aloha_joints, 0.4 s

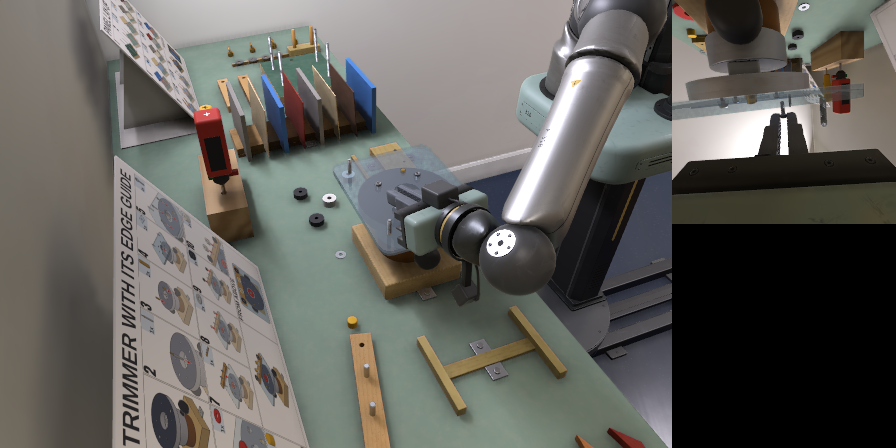R joints -51 67 -15 54 -47 105 -53, 577 269 173, 17 -95 -26, 99 17 1, 8. Torso joints 526. Base. Camera 837 805 641, -22 -72 -66, -94 33 -5
[-0.882, 1.166, -0.264, 0.939, -0.826, 1.828, -0.928, 0.07, 0.526, 0.000, 0.000, 0.000]

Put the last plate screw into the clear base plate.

[-0.884, 1.177, -0.266, 0.943, -0.815, 1.816, -0.878, 0.00, 0.526, 0.000, 0.000, 0.000]
